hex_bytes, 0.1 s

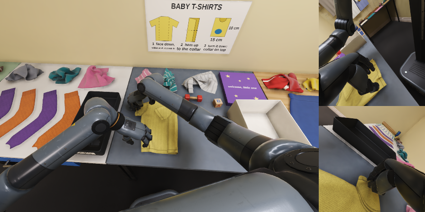R -128 628 461, 0 100 0, -100 0 5, 0, tips 17 42 121, 24 57 124, 6 55 124, -13 51 121. L -87 540 222, 1 100 0, -100 1 6, 36, tips 17 -21 123, 26 -73 125, 6 -73 125, -15 -73 121. Base. Head -14 53. Camera 663, 0 79 61, 100 0 0

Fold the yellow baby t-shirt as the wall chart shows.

7FA7DF793800800800FFF800800800800800800800800800800800800800800800800800800A0B800800800800800800800800800800800800800800800800800
